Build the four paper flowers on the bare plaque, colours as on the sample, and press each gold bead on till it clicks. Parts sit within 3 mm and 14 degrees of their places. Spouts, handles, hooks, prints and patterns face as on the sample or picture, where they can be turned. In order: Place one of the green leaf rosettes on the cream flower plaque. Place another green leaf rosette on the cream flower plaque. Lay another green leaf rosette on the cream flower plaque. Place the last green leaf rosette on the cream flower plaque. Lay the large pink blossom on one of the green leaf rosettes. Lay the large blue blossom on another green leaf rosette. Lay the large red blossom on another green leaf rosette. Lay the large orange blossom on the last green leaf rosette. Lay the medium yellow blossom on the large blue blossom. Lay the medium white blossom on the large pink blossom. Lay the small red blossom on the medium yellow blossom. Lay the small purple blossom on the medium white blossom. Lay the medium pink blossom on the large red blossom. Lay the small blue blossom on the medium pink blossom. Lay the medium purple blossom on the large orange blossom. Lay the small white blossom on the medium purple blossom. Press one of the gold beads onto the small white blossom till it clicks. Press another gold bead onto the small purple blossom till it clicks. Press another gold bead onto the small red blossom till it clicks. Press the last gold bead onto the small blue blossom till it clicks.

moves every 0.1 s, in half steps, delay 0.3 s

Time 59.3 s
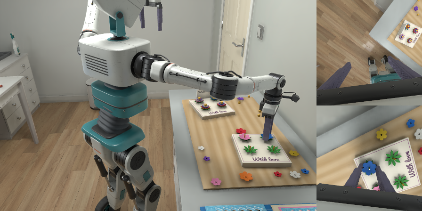C528 R619669487503600498446500416052e554589449 L489573630500600500572500431128e417525626

R499474502
R487470513500506500500
R474472528502512501500
R460482543502514501500
R447498557501514503500
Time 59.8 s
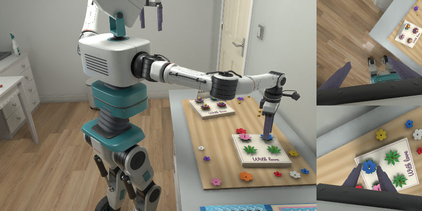C528 R618666488503600498445500416052e553588448 L489573630500600500572500431128e417525626

R444514562501512503500
R446524559502512504500
R453528551502514504500
R461528542502514501500
R473520530502512501500
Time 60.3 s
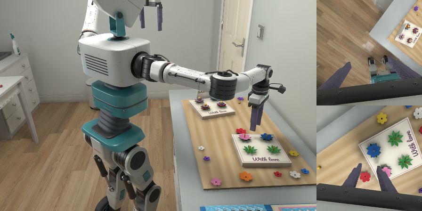C528 R605665501502600499435500424052e553588448 L489573630500600500572500431128e417525626

R482512517502508501500
R493510508502504501500
R499508502
hold
hold
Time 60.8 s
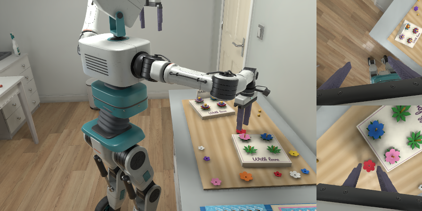C528 R597670510501600500427500431052e554589450 L489573630500600500572500431128e417525626

hold
R500514500
R500528500
R500528500
R500522500
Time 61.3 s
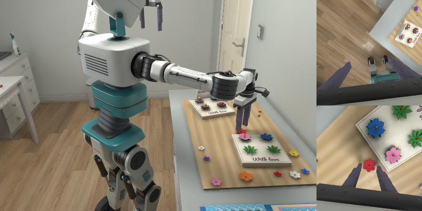C528 R597672510500600500427500431052e555589450 L489573630500600500572500431128e417525626

R500512500
hold
hold
R500500500500500500494
hold
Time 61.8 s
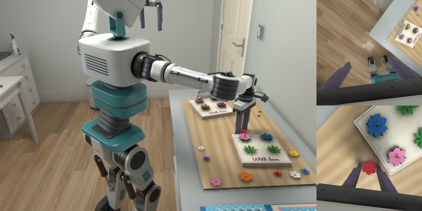C528 R597677510500600500427500431052e555590451 L489573630500600500572500431128e417525626

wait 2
R500492500
R500476500
R501458494500498500500
R507442481500494500500
R519438460500490500500
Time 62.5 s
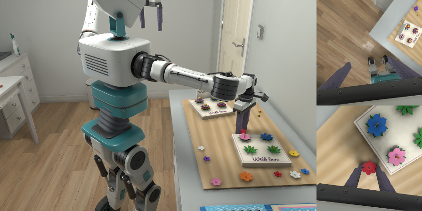C528 R597676510500600500427500431046e555590450 L489573630500600500572500431128e417525626

R531450432500488500500
R538470413499490502500
R543488405499490502500
R544498403500488500500
R544500403500488500500e483500485 Le500498500
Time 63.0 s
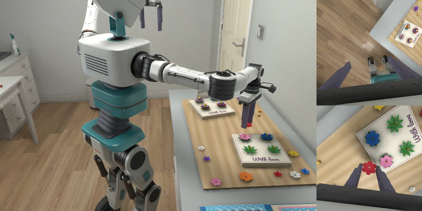C528 R602661499501600500433500426046e549586444 L489573630500600500572500431128e417525626

R540502410500488500500
R535504423498488499500
R525506438498490499500
R519504460499492497500
R511504478498494499500
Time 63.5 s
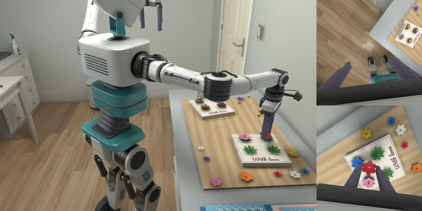C528 R614661473499600501441500419046e547586441 L489573630500600500572500431128e417524626

R505506491
hold
hold
hold
R500506500
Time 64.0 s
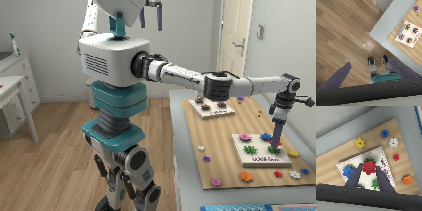C528 R618662465499600500446500416046e547586442 L489573630500600500572500431128e417524626

R500510500
R500510500
R500510500
R500510500
R500512500
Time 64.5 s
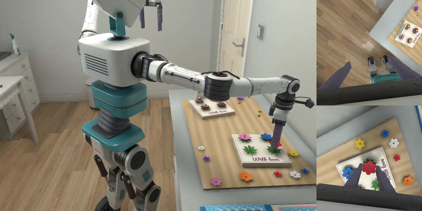C528 R618664465500600500446500416046e547586442 L489573630500600500572500431128e417524626

R500516500
R500518500
R500516500
R500512500500500500506
R500506500
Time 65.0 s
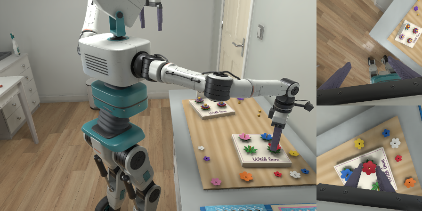C528 R618667465500600500446500416046e548586442 L489573630500600500572500431128e417524626

hold
hold
hold
hold
R500498500
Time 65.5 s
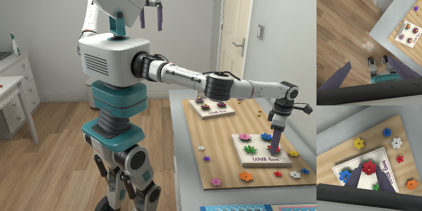C528 R617670465500600500446500416052e548586442 L489573630500600500572500431128e417524626

R500484500
R497472498
R479468485
R460472466500502500500
R441488451e442490453
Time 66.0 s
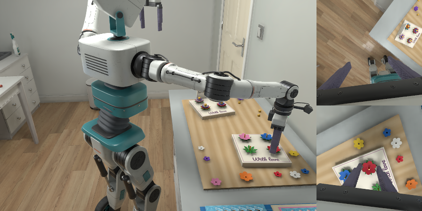C528 R618667465500600500446500416052e547586442 L489573630500600500572500431128e417524626

R428504441502504501500
R423516437
R423522437500502500500
R425522438500502500500e426486467
R427522439500504500500e428492473
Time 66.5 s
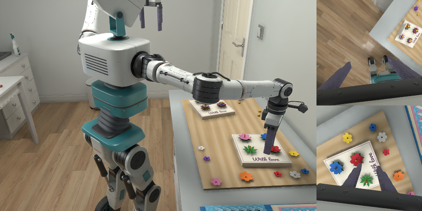C528 R603664453500600500444500417052e530581430 L489573630500600500572500431128e417524626

R434522446e435492480
R445520455501502503500e452494487
R461516467501502503500e467498492
R477512479500502500500
R489508491
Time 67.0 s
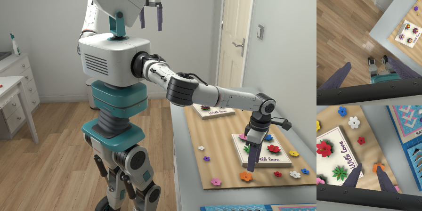C528 R583670437501600500442500419052e512579423 L489573630500600500572500431128e417525626

R497506498
hold
hold
hold
R500508500
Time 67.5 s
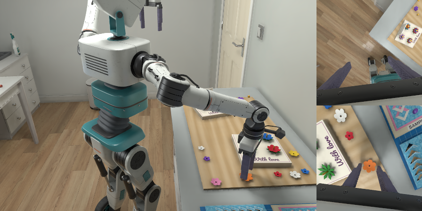C528 R579673433500600500441500419052e509579422 L489573630500600500572500431128e417524626

R500514500
R500518500
R500518500
R502512501
hold
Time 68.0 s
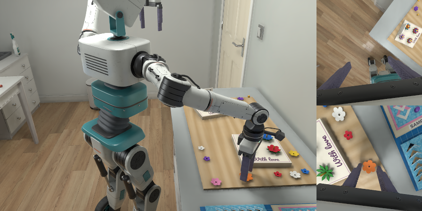C528 R579675433500600500441500419052e510579422 L489573630500600500572500431128e417524626

R500500500
R500500500500500500494
hold
R500500500
hold
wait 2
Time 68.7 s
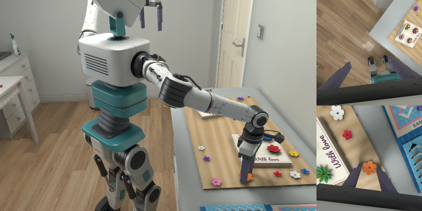C528 R579677433500600500441500419052e511579423 L489573630500600500572500431128e417524626

hold
hold
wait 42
R500498500
R501486503
R503472507
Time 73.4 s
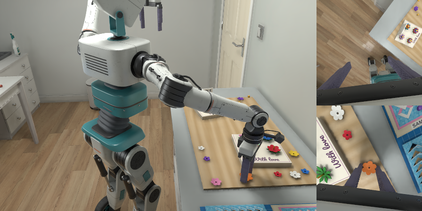C528 R579677433500600500441500419046e511579423 L489573630500600500572500431128e417524626

R508460521
R516456540500498500500e508496502
R526464562500496500500e526500507
R533476576500496500500e547506512
R537482583499496502500
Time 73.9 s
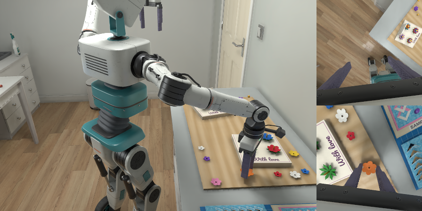C528 R580670436500600500441500419046e511578423 L489573630500600500572500431128e417524626

R535484582
R530486574500498500500
R526488562501496498500
R518490544503496499500
R512494526
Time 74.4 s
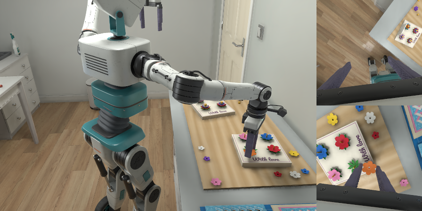C528 R589664458500600499444499417046e524579427 L489573630500600500572500431128e417524626

R506500513
R501506503
hold
R500502500
hold
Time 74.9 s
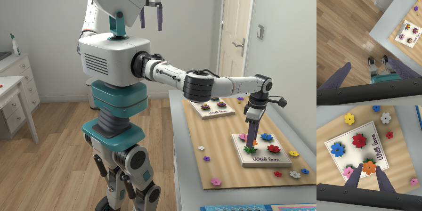C528 R593662466500600500445500416046e529579429 L489573630500600500572500431128e417524626

R500500500
hold
R500504500
R500508500
R500510500
R500510500
R500510500e502506501
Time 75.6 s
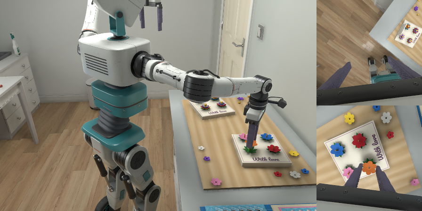C528 R593663466500600501445501416046e529579429 L489573630500600500572500431128e417524626

R500512500e502506501
R500514500e502504501
R500518500e505500503
R500516500e506504501
R500512500498500499506 Le498494503
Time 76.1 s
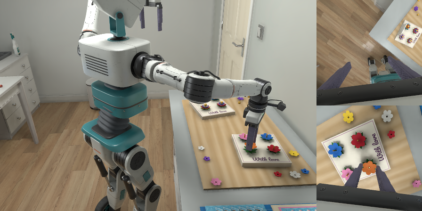C528 R593666466500600501445501416046e530580430 L489573630500600500572500431128e417525626

Re503500502
hold
hold
hold
hold
